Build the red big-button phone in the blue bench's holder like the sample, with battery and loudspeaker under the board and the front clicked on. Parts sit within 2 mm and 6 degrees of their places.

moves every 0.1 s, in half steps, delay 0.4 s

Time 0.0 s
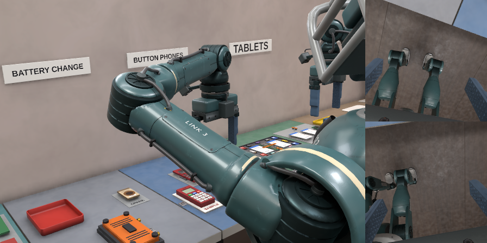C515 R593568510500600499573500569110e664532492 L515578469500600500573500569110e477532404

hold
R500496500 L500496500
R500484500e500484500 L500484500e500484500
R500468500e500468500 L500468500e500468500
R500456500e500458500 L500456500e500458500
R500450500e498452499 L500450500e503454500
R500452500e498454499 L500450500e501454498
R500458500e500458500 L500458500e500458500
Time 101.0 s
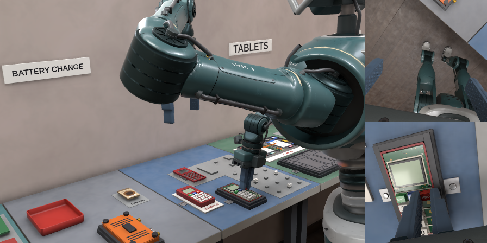C515 R544639544483598495578516561013e606554590 L495550450500600500545500589110e489514377

hold
R499492502
R497486503
R503486515500498497500
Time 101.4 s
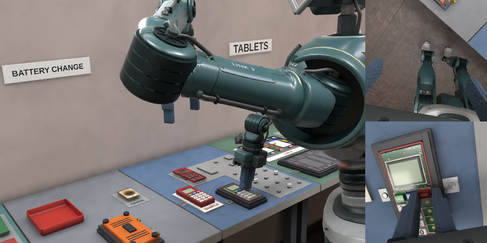C515 R544639543483598495578517560017e606555590 L495550450500600500545500589110e489514377

R510492532500498497504
R520496558501500496500
R526498581502500494500
R529500597501500493500
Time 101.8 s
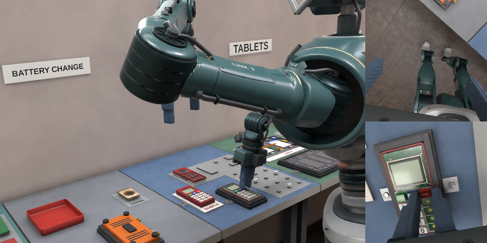C515 R544637544483598495578516560017e607553591 L495550450500600500545500590110e489514377

R532500599502500491500
R532500599502500491500
R531500601502500491500
R531500601502500491500
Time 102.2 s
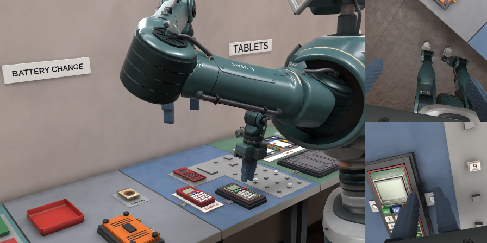C515 R548636558487599495578513561021e617548591 L495550450500600500545500589110e489514377

R532500599501500493500
R530500592501500493500
R527502584502500494500
R521506566502500494500
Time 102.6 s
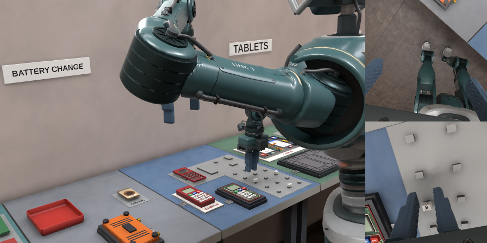C515 R555637581493600497579507561021e624545590 L495550450500600500545500589110e489514377

R515512548
R507518526503500497500e486500504
R502520507
hold
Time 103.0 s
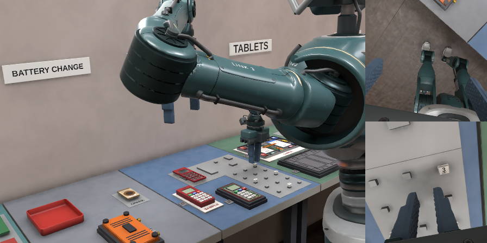C515 R562637601498600498579503561021e626544589 L495550450500600500545500590110e489514377

R501504498
R500502500
hold
hold
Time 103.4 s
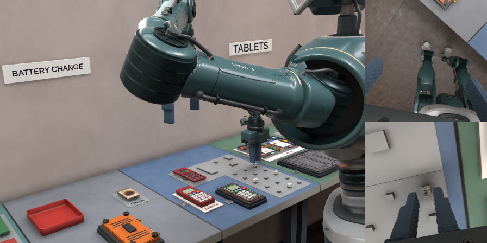C515 R563640605500600499579501561021e624544590 L495550450500600500545500590110e489515377

hold
R500506500
R500514500
R500512500
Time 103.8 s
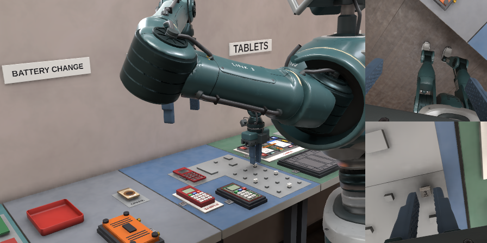C515 R563641605500600499579500561021e624544590 L495550450500600500545500590110e489515377

hold
R500500500
R500500500500500500489
hold
hold
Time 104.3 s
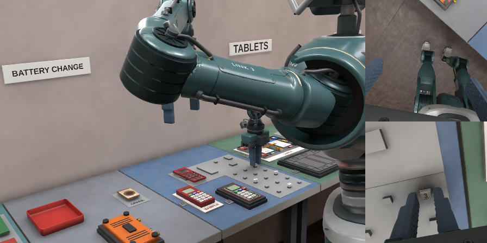C515 R563643605500600499579500561021e623545590 L495550450500600500545500589110e489515377

hold
R500498500
R500486500
R498472496
R493468471499500502500
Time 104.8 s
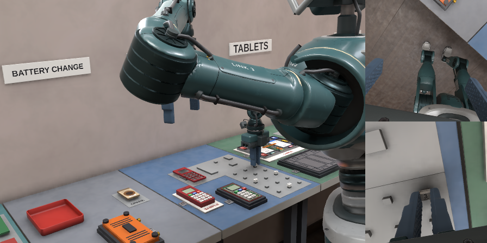C515 R563643605500600499579500561013e623545590 L495550450500600500545500589110e489515377

R486472442498500506500
R480484421499500507500
R474496409499500507500
R472500405498500506500
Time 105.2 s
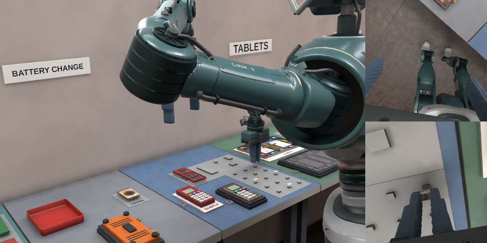C515 R563638602500600498579501561013e625544590 L495550450500600500545500590110e489515377

R472500405498500506500
R474502403498500506500
R474502403498500509500
R474500403498500509500e462514505
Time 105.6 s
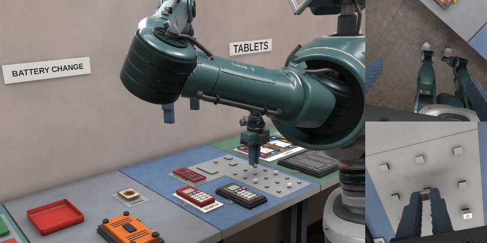C515 R557636584494600498579506561013e625544590 L495550450500600500545500590110e489515377

R474500406499500507500e452518505
R476500416498500506500e453520503
R480500424498500506500
R483502439498500506500
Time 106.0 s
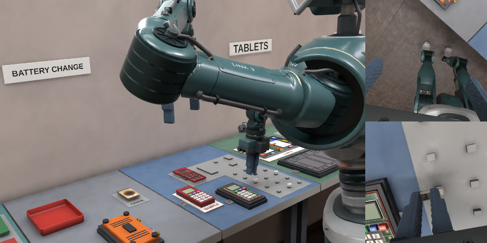C515 R551636562489599496579511561013e619547591 L495550450500600500545500589110e489515377

R485504452
R491508470499500502500
R494510485
R498508496
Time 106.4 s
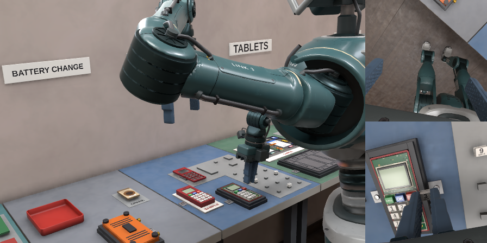C515 R547636545485599495578515561013e609552591 L495550450500600500545500589110e489515377

R500504500
R500502500
hold
hold
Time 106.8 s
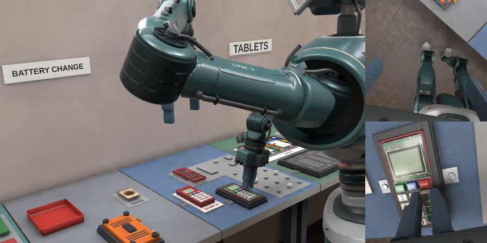C515 R545638541484599494578516560013e605554590 L495550450500600500545500589110e489515377

R500504500
R500508500
R503506500
R506502499
hold
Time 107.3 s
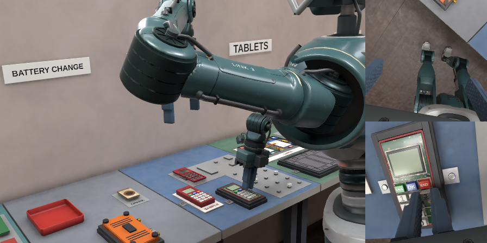C515 R545638541484599494578516560013e605555590 L495550450500600500545500589110e489515377

R503500500500500500510
R501502498500500500504
hold
R500500500
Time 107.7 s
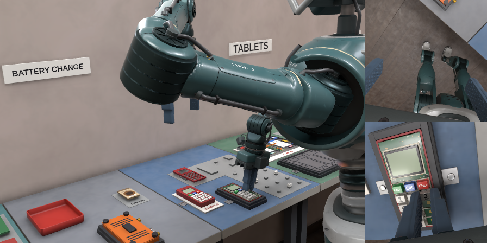C515 R546639541484599494578516560013e606555590 L495550450500600500545500590110e489515377

hold
R499492502
R502486501
R512488505501500498500
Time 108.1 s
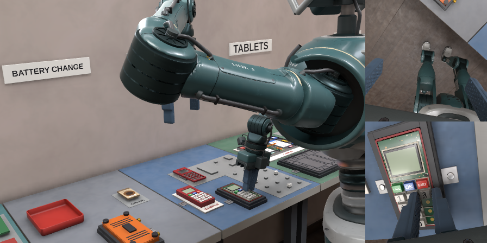C515 R546639540484598494578516560017e606555590 L495550450500600500545500590110e489515377

R527492512501500496504
R555496522501500493500
R581500530502500491500
R594502533503500490500
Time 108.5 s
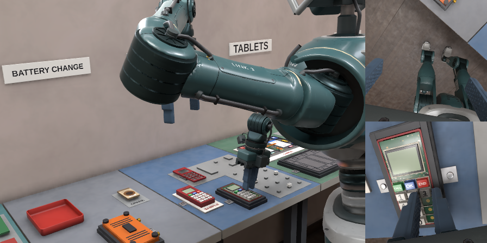C515 R547637541484599495578516560017e607554590 L495550450500600500545500590110e489515377

R597502536503500487500
R590502535503500487500
R580502529502500488500
R563506524502500491500
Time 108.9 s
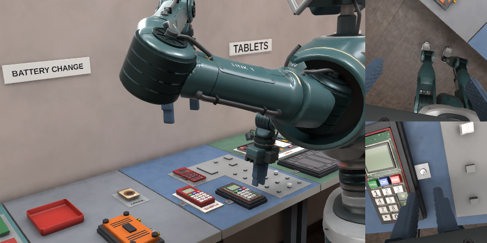C515 R560637546489599496579511561021e622548590 L495550450500600500545500589110e489515377

R547512518502500494500
R527516512501500496500
R510516503
R502510501
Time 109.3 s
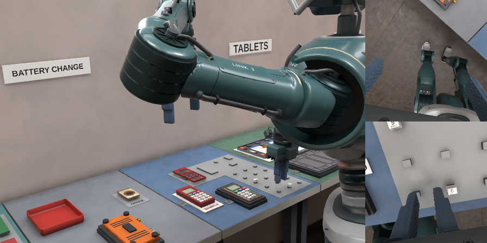C515 R579637553498600498579503561021e636542586 L495550450500600500545500589110e489515377

hold
hold
hold
R498508499
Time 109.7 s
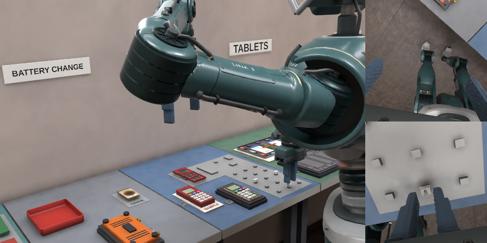C515 R584640555500600498579501561021e637541586 L495550450500600500545500590110e489515377

R498514499
R500512500
hold
hold
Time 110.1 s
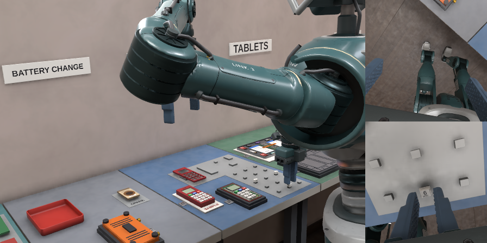C515 R584641555500600498579501561021e637542586 L495550450500600500545500590110e489515377

R500500500500500500489
hold
hold
hold
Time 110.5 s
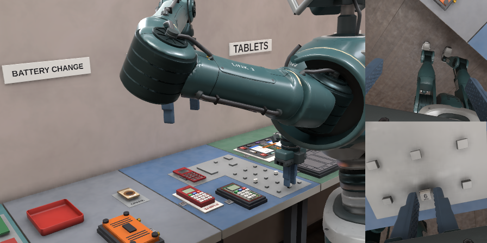C515 R584642555500600498579501561021e636542586 L495550450500600500545500589110e489515377

R500498500
R500484500
R494470498
R466470482499500504500
R430478466498500512500
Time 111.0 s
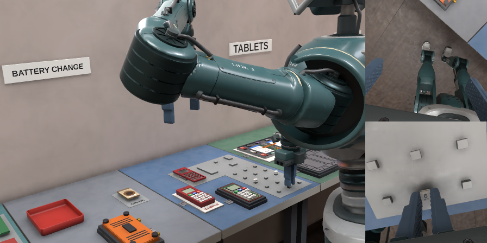C515 R584642555500600498579501561013e636542586 L495550450500600500545500589110e489515377

R408488458497500513500
R403496454497500513500e408538520
R406498457498500512500e406534516
R415498461498500512500e416528508
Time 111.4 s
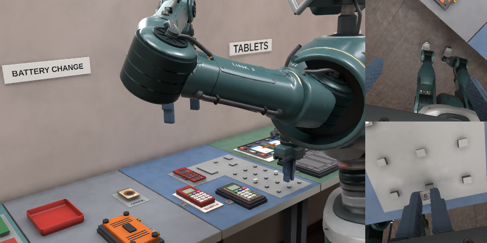C515 R579637552497600498579503561013e633543587 L496550450500600500545500590110e489515377

R431502467498500509500e433526502
R448504475496500507500
R467508483
R482510490500500503500
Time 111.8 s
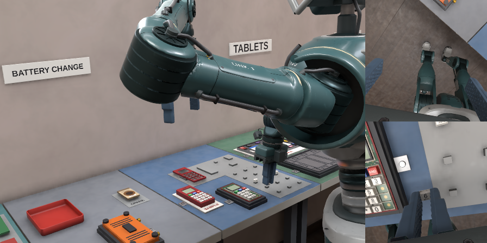C515 R558636543488599496579512561013e613551591 L495550450500600500545500589110e489514377

R493508496
hold
hold
R500500500
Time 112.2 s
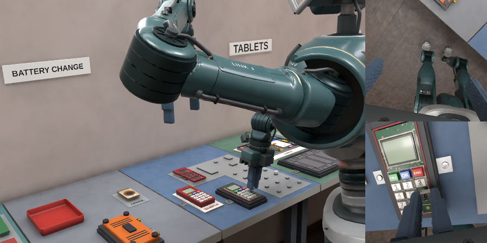C515 R548637538484599494578516560013e605555590 L495550450500600500545500589110e489514377

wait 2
R500504500
R500508500
R503506500
R506502499
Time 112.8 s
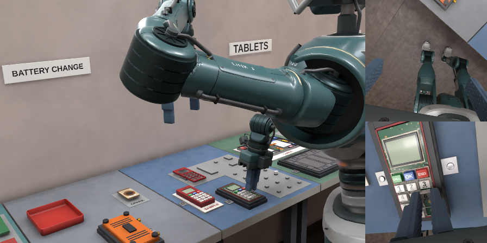C515 R548638538484599495578516560013e605555590 L495550450500600500545500590110e489514377

hold
R503502500500500500504
hold
R500498500
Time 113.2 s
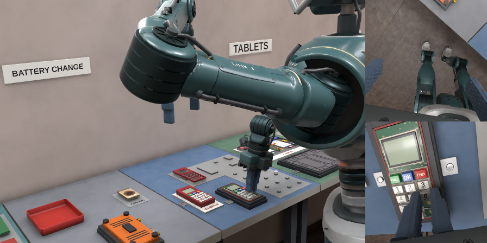C515 R548639538484599495578516561013e605556590 L495550450500600500545500590110e489514377

R500492500
R497488503
R503488515500500497500
R509492533501500496504
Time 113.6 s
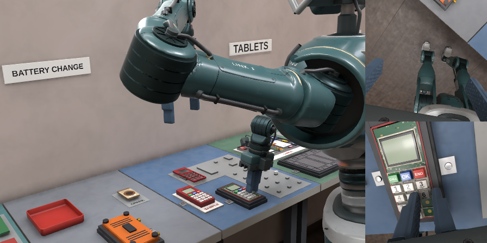C515 R548639538484599495578516561017e606556590 L495550450500600500545500590110e489514377

R519496562502500491500
R525498586503500487500
R529500591501500486500
R527502587503500487500
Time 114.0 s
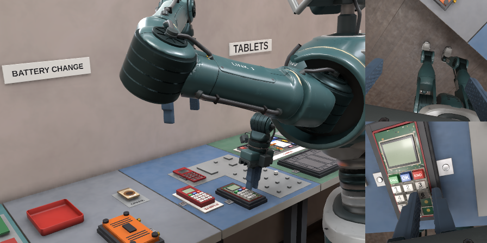C515 R549637541485599495578515561020e608553590 L495550450500600500545500589110e489514377

R522506570503500487500
R516510552503500490500
R509516530502500494500
R502518510
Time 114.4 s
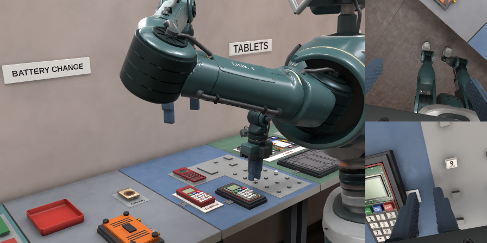C515 R555637560495600497579506561021e618548591 L495550450500600500545500589110e489514377

R500512500
R500506500
hold
hold
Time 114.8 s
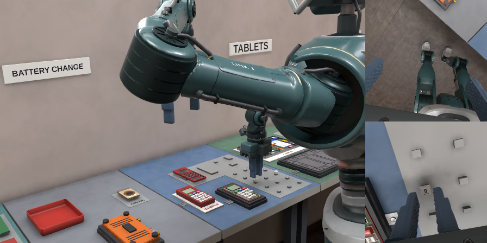C515 R557640568500600498579501561021e618548591 L495550450500600500545500590110e489514377

hold
R500508497
R500514497
R500510500
hold
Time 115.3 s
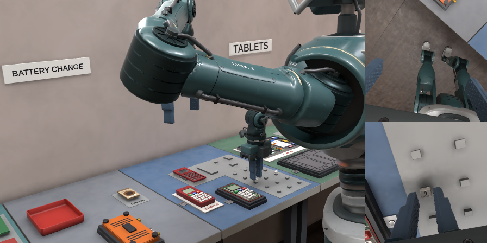C515 R557641568500600499579501561021e618548591 L495550450500600500545500590110e489514377

R500500500
R500500500500500500489
hold
hold
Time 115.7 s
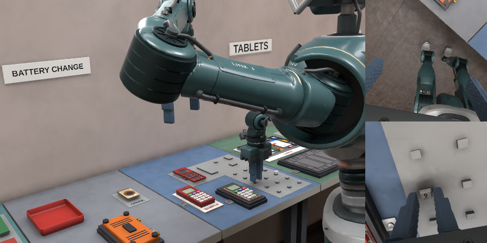C515 R557643567500600499579501561021e617549591 L495550450500600500545500589110e489514377

hold
R500498500
R500486500
R499474494
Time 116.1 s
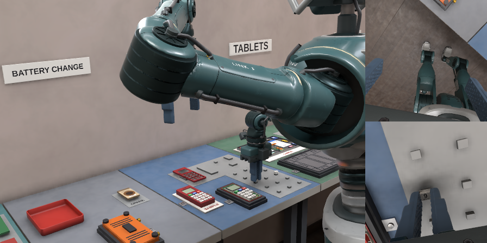C515 R557643567500600499579501561013e617549591 L495550450500600500545500589110e489514377

R493470471499500504500
R487474443498500509500e493496502
R482484421497500513500e477502502
R478494410497500513500e466514503
R480500414497500513500
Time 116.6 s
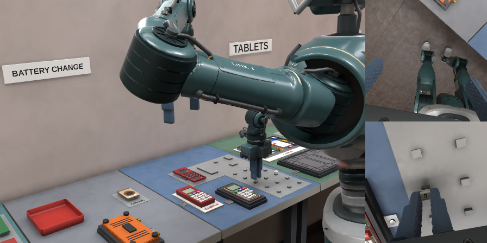C515 R557640567500600499579501561013e618548590 L495550450500600500545500589110e489514377

R483502424497500510500
R486502439498500509500
R488504451498500509500
R493508468
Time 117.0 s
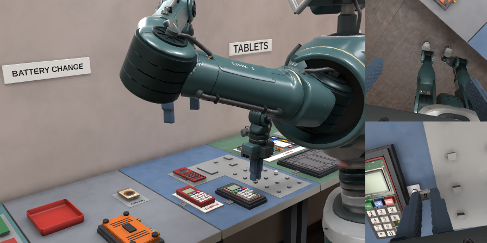C515 R553636549490599496579510561013e612550591 L495550450500600500545500590110e489514377

R497510485
R499508494
hold
R500502500
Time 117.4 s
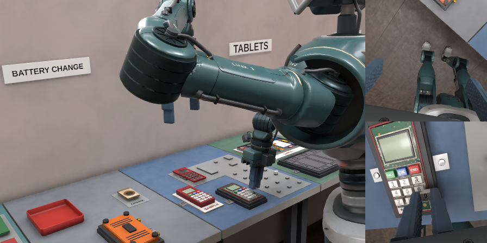C515 R550637536484599495578516560013e606555590 L495550450500600500545500590110e489514377

hold
hold
hold
R500504500
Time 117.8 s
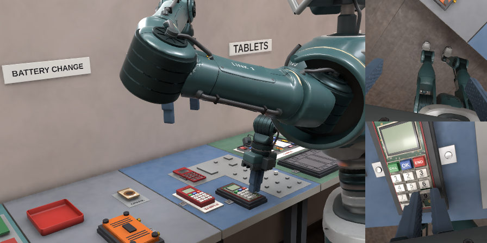C515 R550638535484599495578516560013e605556590 L495550450500600500545500589110e489514377

R500506500
R503506500
R504502501
hold
R501500498500500500510
R501500498500500500504
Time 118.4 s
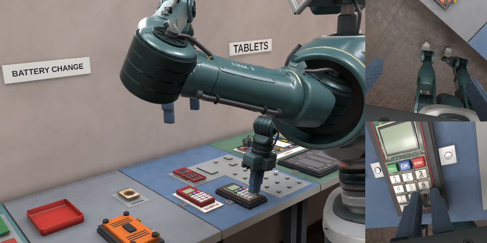C515 R550639535484599495578516560013e605556590 L495550450500600500545500589110e489514377

R500500500
hold
hold
R500494500
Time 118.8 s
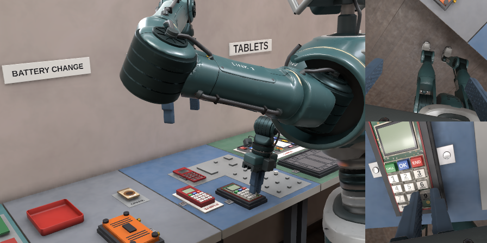C515 R551639535484599495578516560020e605556590 L495550450500600500545500590110e489514377

R500488503
R506488515
R519492531500500497504
R534496556502500494500
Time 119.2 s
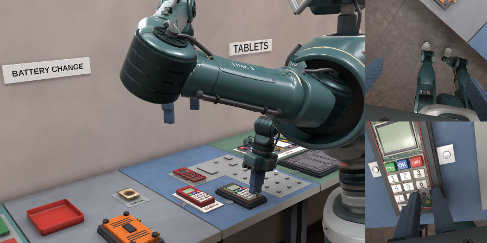C515 R551639535484599495578516560017e605556590 L495550450500600500545500590110e489514377

R546498579502500491500
R554500591500500490500
R556502595502500491500
R558500597502500491500
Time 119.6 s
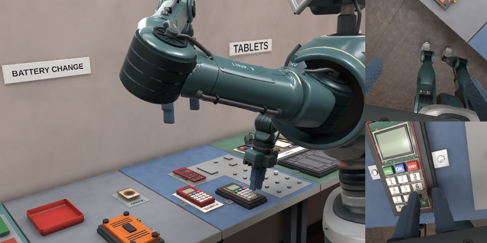C515 R553637540485599495578515560021e613552591 L495550450500600500545500589110e489514377

R556500595503500490500
R553500590503500490500
R548502581502498491500
R539506566501498493500
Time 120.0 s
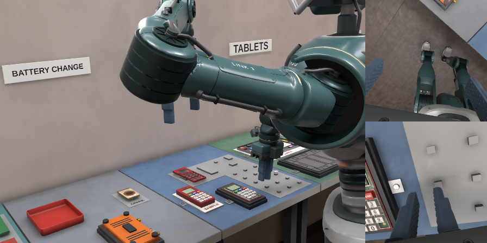C515 R565637560491600496579509561021e631543588 L495550450500600500545500589110e489514377

R529510550
R517516530501500496500
R505518512
R499512502
